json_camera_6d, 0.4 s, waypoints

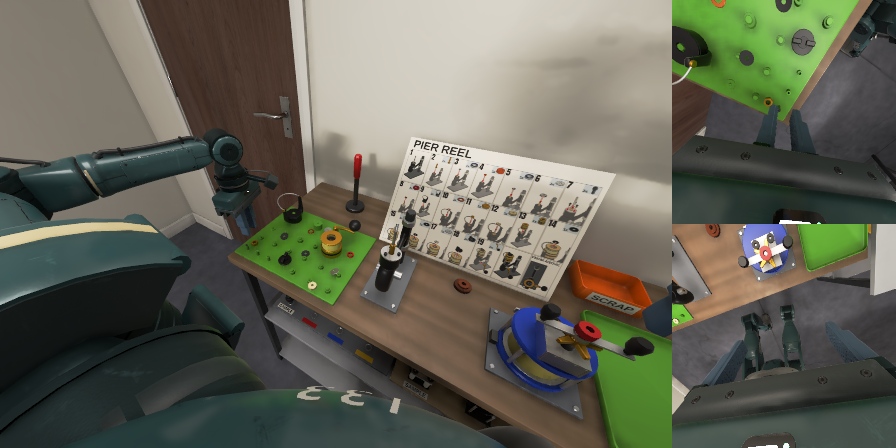R 296 93 146, 0 77 64, 80 39 -46, 110. L -223 7 594, 1 77 64, -27 62 -74, 18. Base. Head 37 40. Camera 482, 0 -77 -64
{"right": {"position": [0.296, 0.093, 0.146], "rotation": [0.602, -0.514, 0.611, 0.799, 0.388, -0.460], "gripper": 0.110}, "left": {"position": [-0.223, 0.007, 0.594], "rotation": [0.963, 0.167, -0.211, -0.269, 0.618, -0.738], "gripper": 0.018}, "base": [0.000, 0.000, 0.000], "head": [0.646, 0.699]}

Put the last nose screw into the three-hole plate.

{"right": {"position": [0.296, 0.093, 0.146], "rotation": [0.602, -0.514, 0.611, 0.799, 0.388, -0.460], "gripper": 0.110}, "left": {"position": [-0.246, 0.025, 0.621], "rotation": [0.962, 0.171, -0.212, -0.272, 0.620, -0.736], "gripper": 0.018}, "base": [0.000, 0.000, 0.000], "head": [0.643, 0.700]}
